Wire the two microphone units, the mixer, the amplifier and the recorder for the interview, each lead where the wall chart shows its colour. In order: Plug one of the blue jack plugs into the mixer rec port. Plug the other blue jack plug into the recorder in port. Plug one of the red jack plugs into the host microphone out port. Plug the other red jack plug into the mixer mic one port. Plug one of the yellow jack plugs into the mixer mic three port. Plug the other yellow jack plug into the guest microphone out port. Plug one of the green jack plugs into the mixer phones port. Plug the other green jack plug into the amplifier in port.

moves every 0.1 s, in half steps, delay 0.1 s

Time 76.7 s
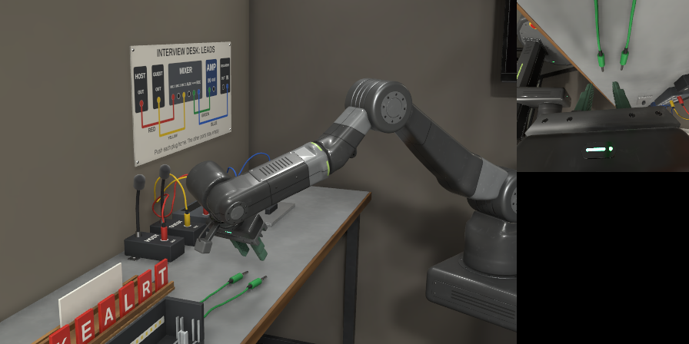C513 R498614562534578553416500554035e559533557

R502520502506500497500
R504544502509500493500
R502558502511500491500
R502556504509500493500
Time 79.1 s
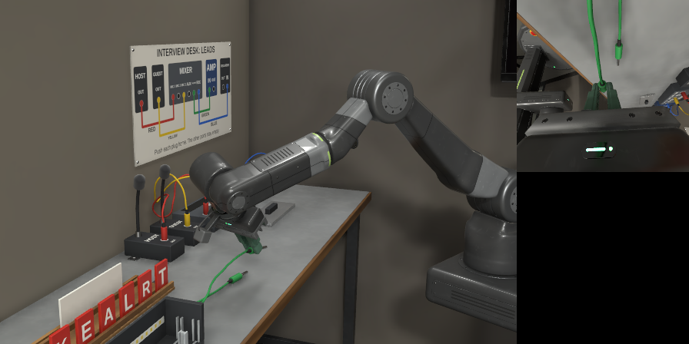C513 R498610567530582548420495560013e562526562

R493422575473518529500
R494430585475520528500
R496438591478520526500
R503448596480522522500
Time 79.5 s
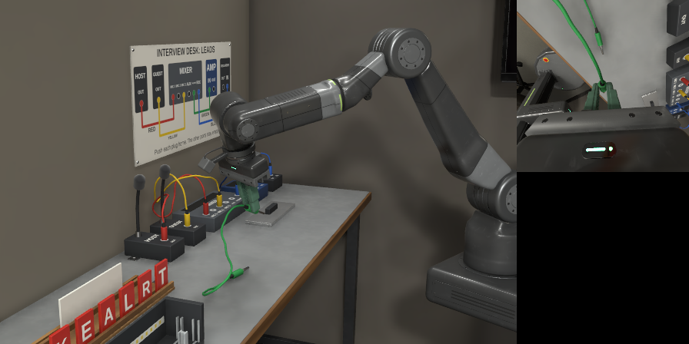C513 R496593584515595526431491572013e574507579

R509456600482524520500
R518464603486524517500
R526472606487524513500
R530482608491524509500
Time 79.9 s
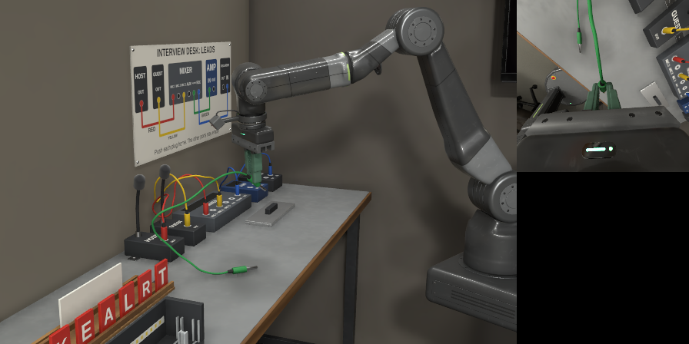C513 R497583606503599511446493584013e584497594

R534488607495524509500
R534496607497526508500
R532500609499526508500
R521506613499524512500
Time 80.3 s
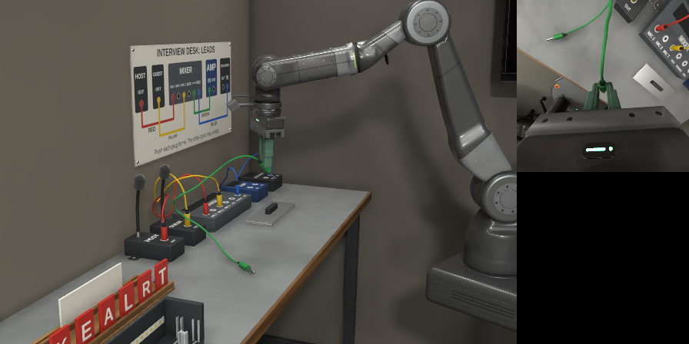C513 R504581630497600505464495593013e591493605

R509510614499526514500
R497516615502526518500
R482520612502524524500
R468524607501524532500
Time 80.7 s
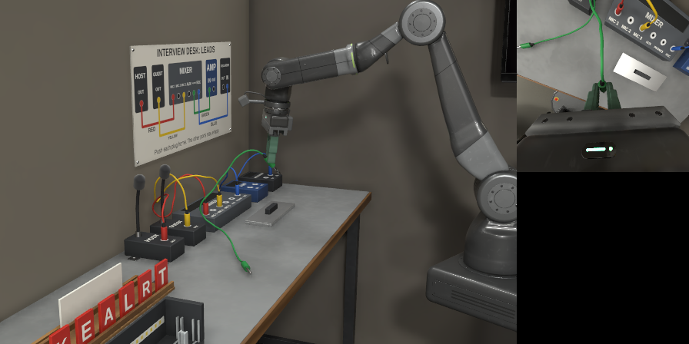C513 R506584655488599505484493598013e591494614

R455528605499524536500
R445532600500522540500
R440534594498520544500
R438538590498518546500
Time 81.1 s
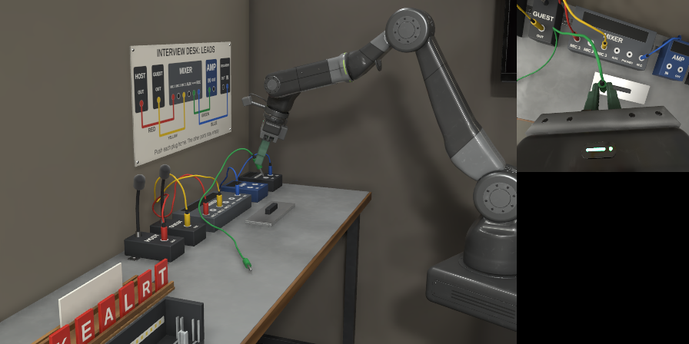C513 R496590679464593509504492600013e587498625

R440544584498516546500
R446550569498514540500
R459550552499510532500
R471542531500506520500
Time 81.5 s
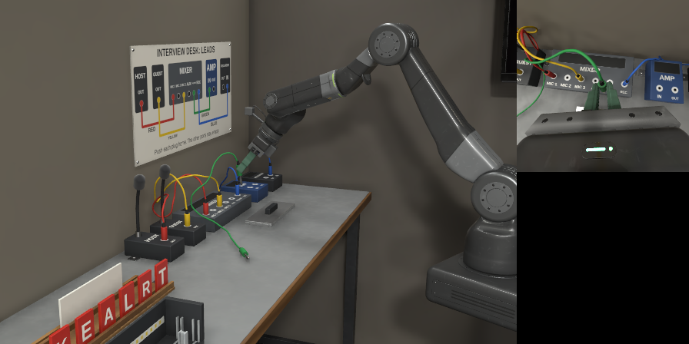C513 R483600698437577513518498598013e580507637

R483534514
R492520501500500504500
R498506498500500502500
R502498498
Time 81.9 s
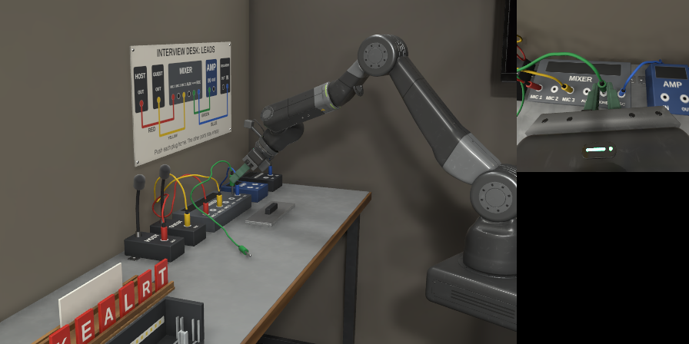C513 R478608702431571515521500598013e576513642

hold
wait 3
R500498498
hold
hold
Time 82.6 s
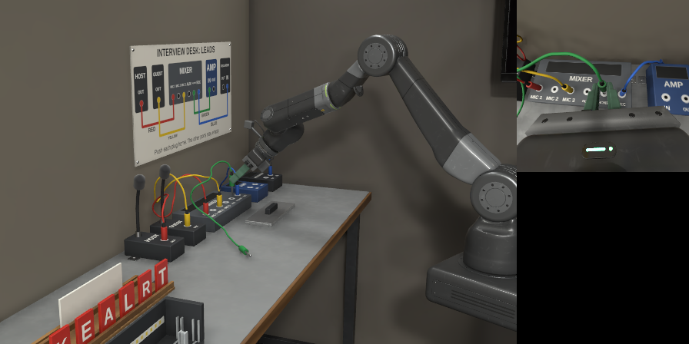C513 R478608702431571515521500598013e576513642

hold
hold
R502502500
R500506500
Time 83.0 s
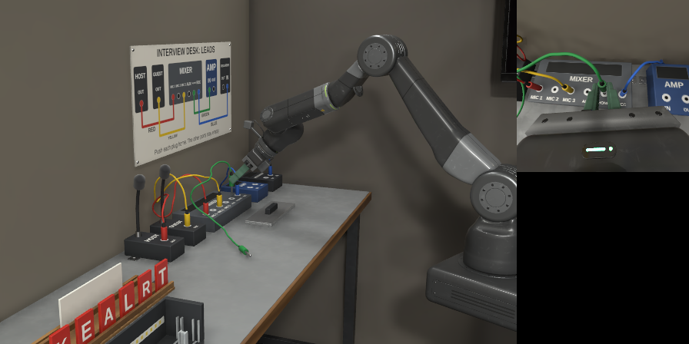C513 R478608702431571515521500598013e575513642

R500508500
R502508500
R504508500
R502508500
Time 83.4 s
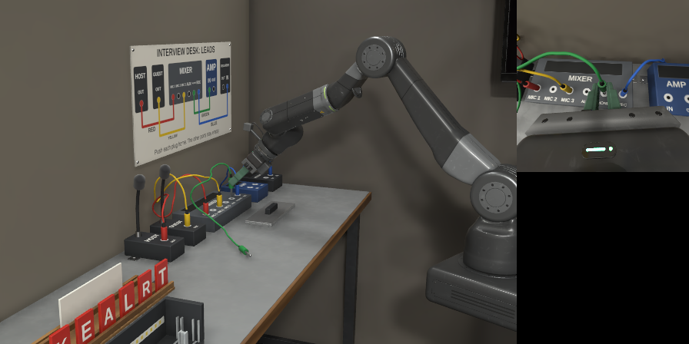C513 R478610702431571515521500598013e575514642

R502510498
R502510498
R502512498
R502510498
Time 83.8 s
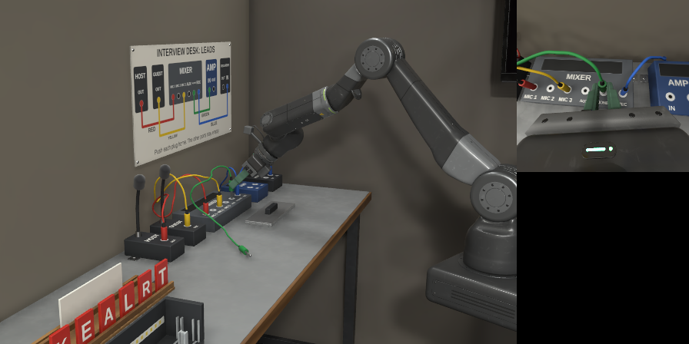C513 R478613702431570515521500598014e574515643

R502510498
R502514498
R502516498
R502516498
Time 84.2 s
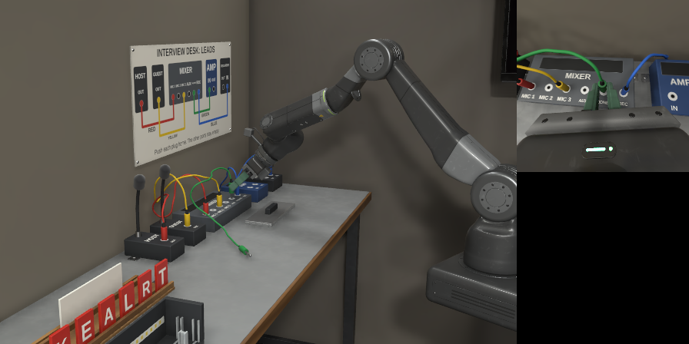C513 R478614702430570515521500598014e573516643

R502516498
R502520498
R502522498
R502526498
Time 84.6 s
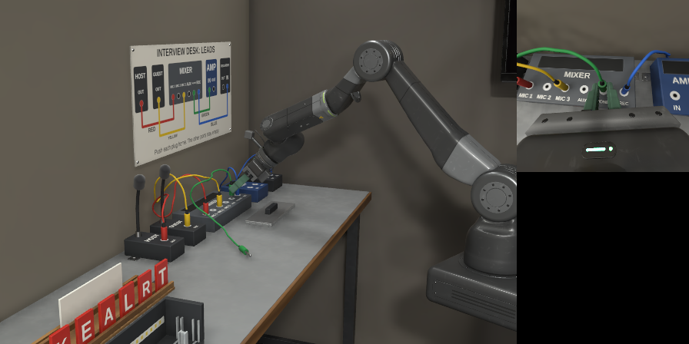C513 R478616702430569515521500598014e573516644

R502530498
R502526498
R500522498
hold
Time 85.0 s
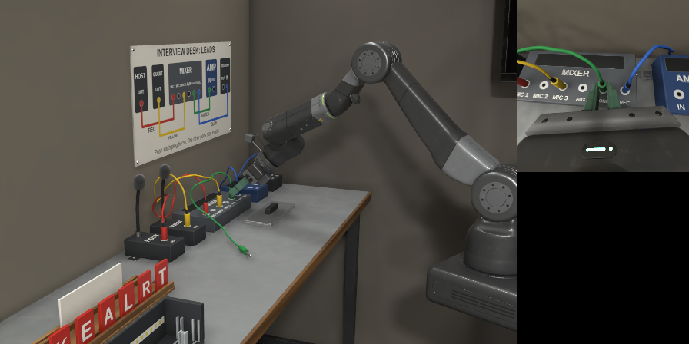C513 R478618702430569515521500598014e572517644

hold
R502506498
R504494498
R504492498
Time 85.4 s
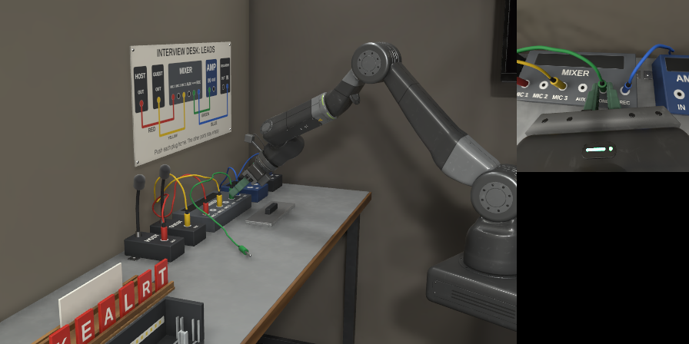C513 R478618702430570515521500598014e572517644

hold
hold
R504496498
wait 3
R504496500500500500513
hold
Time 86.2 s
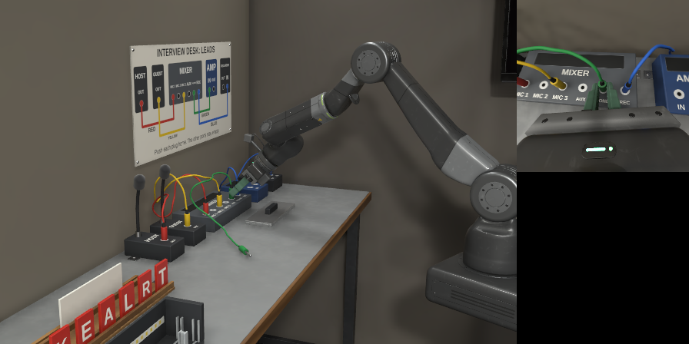C513 R478618702431571515521500598014e572517644

hold
hold
hold
hold
R510496497
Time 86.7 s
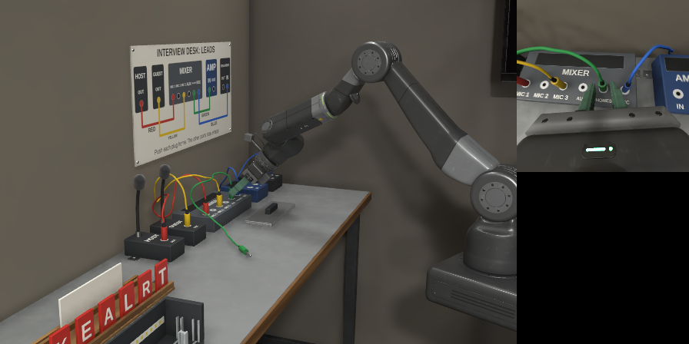C513 R478618702431571515521500598027e572517644

R529484491
R550472481498502496500
R565466470491506485500
R570466457483508473500
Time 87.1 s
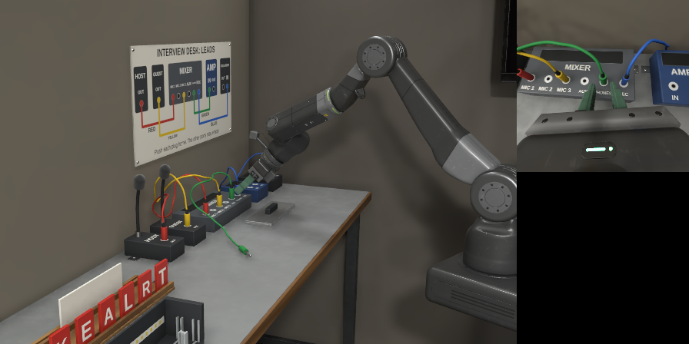C513 R484615700432572515522500598027e577512642

R567468448479514466500
R561470438478518460508
R554472433478518460500
R549472427476520460500
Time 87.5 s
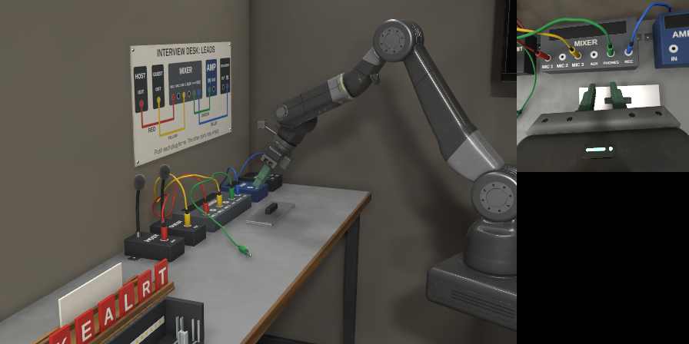C513 R499608689452587509532508594027e584503633

R543474420476524462500
R532476411479526464500
R519480400477528466500
R504484393475530466500
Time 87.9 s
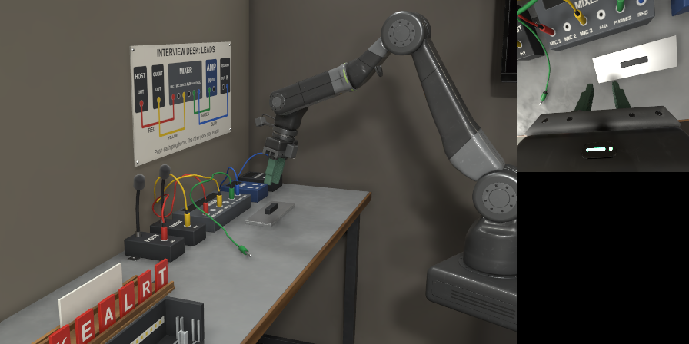C513 R508603671479598499551512585035e586499625

R486490391475532468500
R472496392473530470500
R466502399471528471500
R465506405469526471500
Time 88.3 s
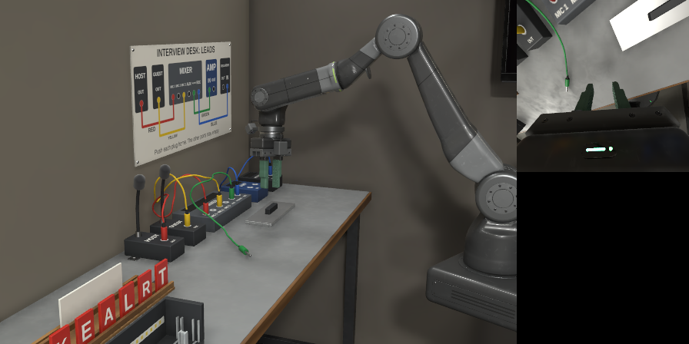C513 R505600648500598482572512568035e579502619

R466508411467524471500
R466512417465522471500
R465518421465518471500
R465526427465516471500
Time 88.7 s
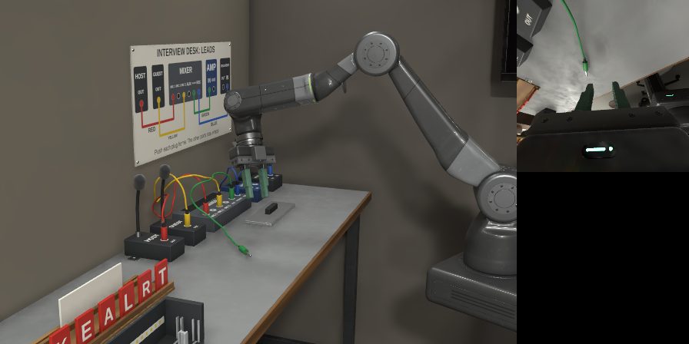C513 R497602628516589458586508551035e566512619

R470536438468514475500
R478542456474510480500
R488540475485506487500
R497530488493504495500
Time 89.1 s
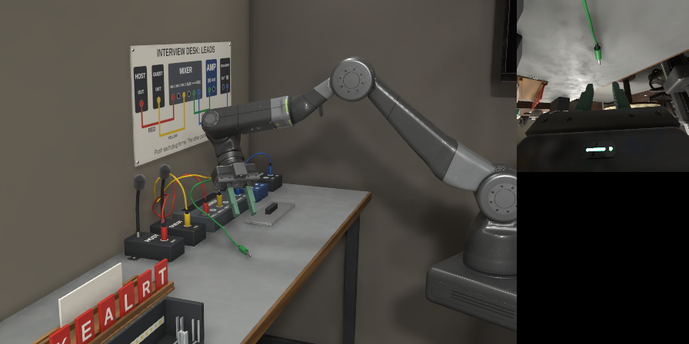C513 R491610615527573438591501541035e554527620

R502514496
hold
hold
hold
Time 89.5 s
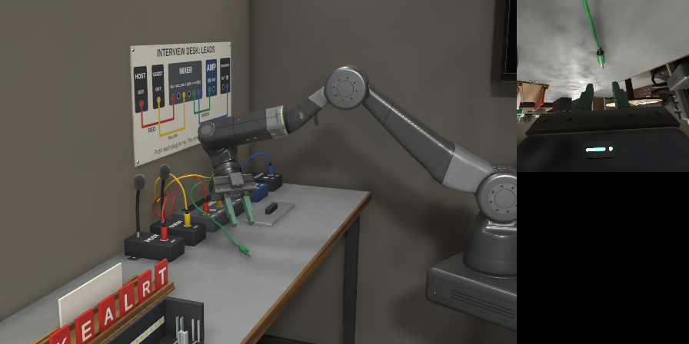C513 R490614614528571435592500540035e552531621

hold
hold
R504498502
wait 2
R502498500
hold
R502506500
R502526500
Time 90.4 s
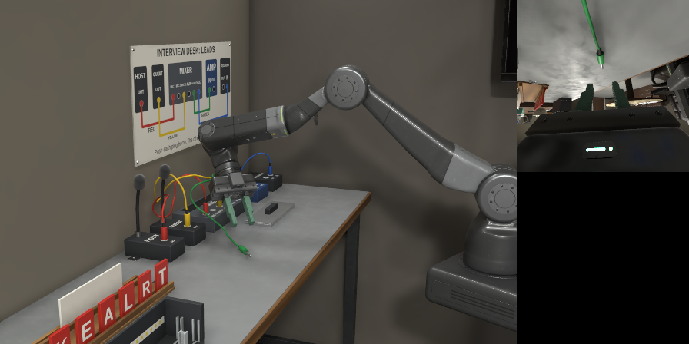C513 R490614614528571435592500540035e552531621

R502546498
R502558498
R504554498
R504542500
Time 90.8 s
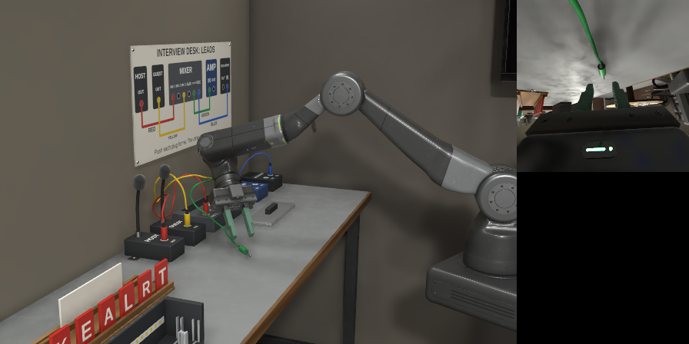C513 R490624614528571435592500540035e549535621

R504526500
R502512500
hold
hold
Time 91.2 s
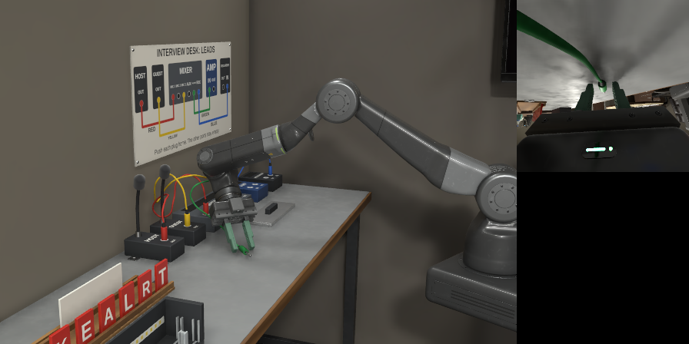C513 R490631613528571435592500540035e547539622

R502496502500500500465
hold
R502498500
hold
hold
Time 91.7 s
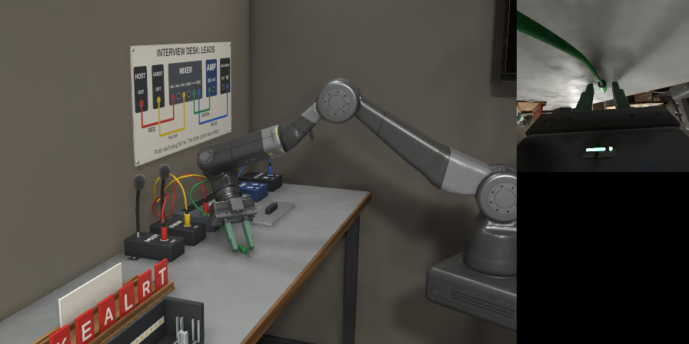C513 R490631614528571435592500540024e547539622

hold
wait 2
R502474502
R502446504500500502500
R503422510507496507500
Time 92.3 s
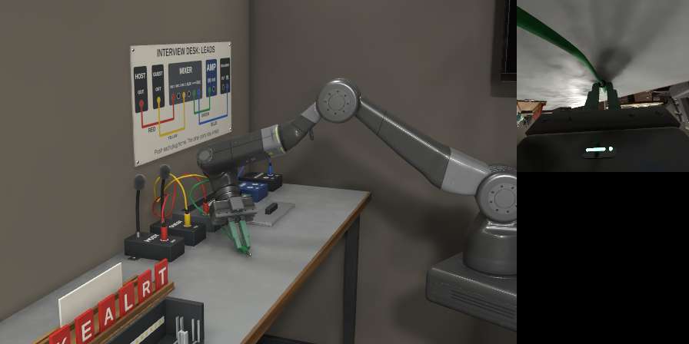C513 R490629614528571435592500540014e548538622

R504408520511492513500
R505400536516490517500
R505402552520490520500
R504408566522488522500
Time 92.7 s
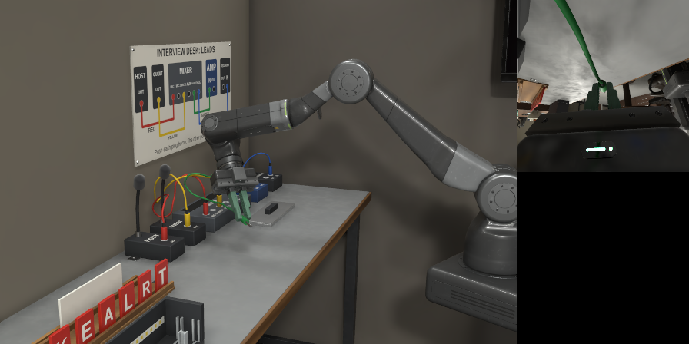C513 R490609618524578442590505544014e556525620

R505416578522486524500
R506426590524486526500
R511436597527486528500
R516448605529484529500
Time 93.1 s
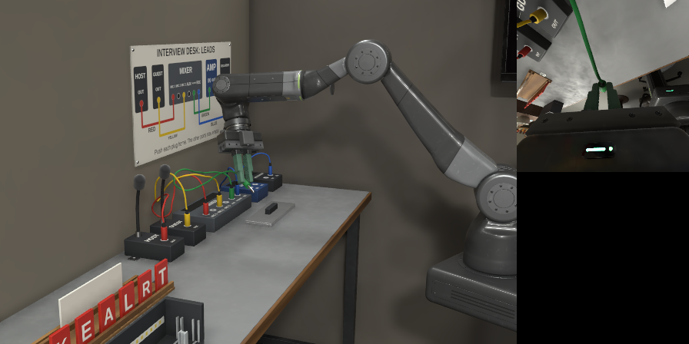C513 R491591636513590459583512554014e565514621

R518458611531484529500
R523472614531484531500
R525482616531482531500
R527490616531482531500
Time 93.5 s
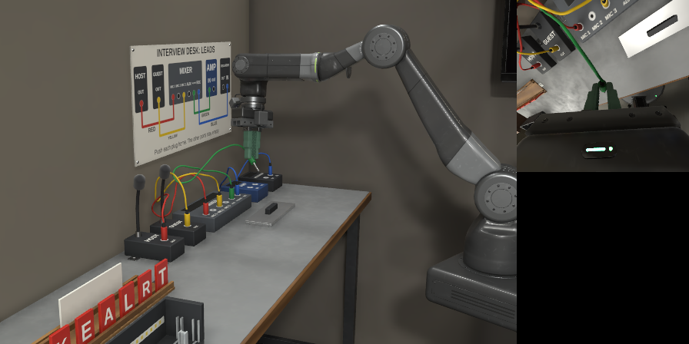C513 R494582660495598481572517567014e576506625

R525500616531484531500
R523508618531484531500
R517512619529484531500
R509520616529484531500
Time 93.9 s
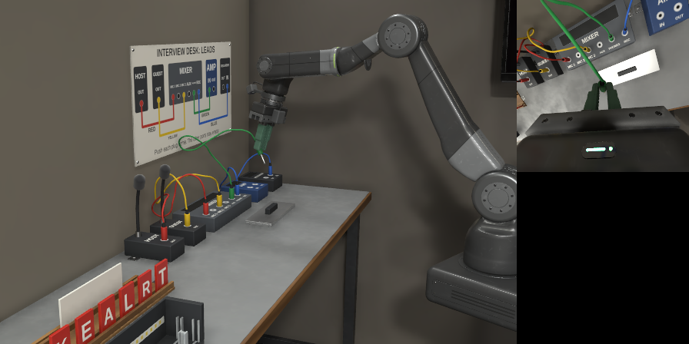C513 R499581686473596501558515580014e586501630

R501528614529486529500
R492536611527486528500
R484544606524488526500
R477552601522488524500
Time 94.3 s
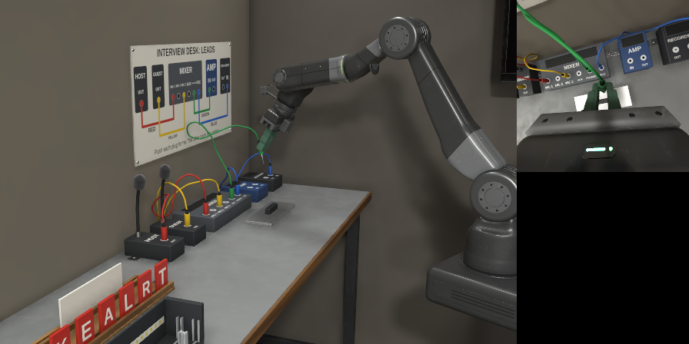C513 R499587712452586516545509589014e587503640

R474558593520488522500
R477562574516492521500
R481562554513494515500
R485552530507496509500
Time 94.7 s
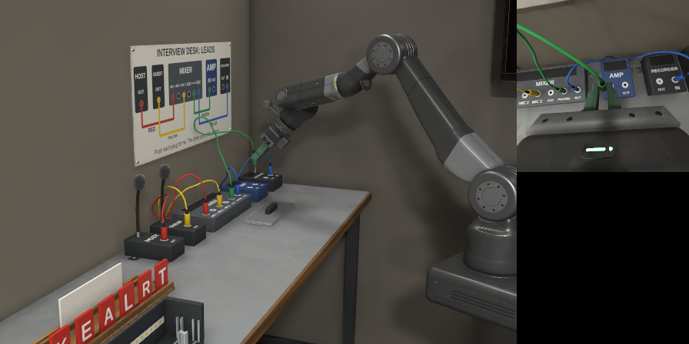C513 R494599732437574523537502593014e583514653

R489540513
R494522503
hold
R502500498502500500500
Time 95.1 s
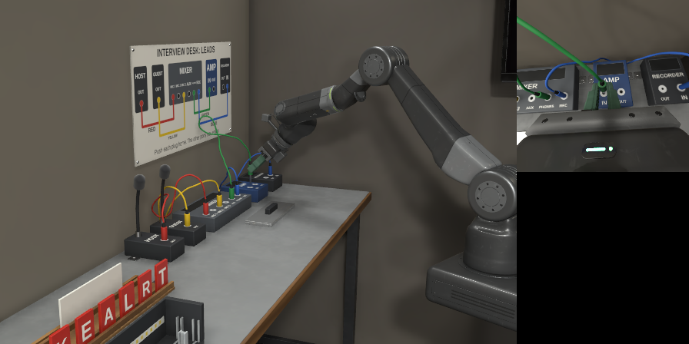C513 R491608737434571524535501594014e579520658

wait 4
R500498498
hold
hold
R502498498
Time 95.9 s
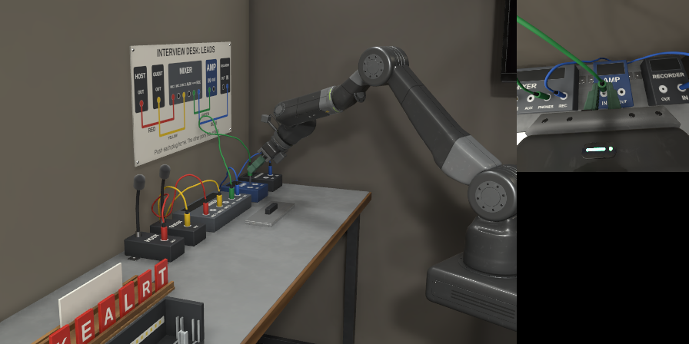C513 R491608737434571525535500594014e579520657

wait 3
R500502500
R500506500
R500508498
R502508498
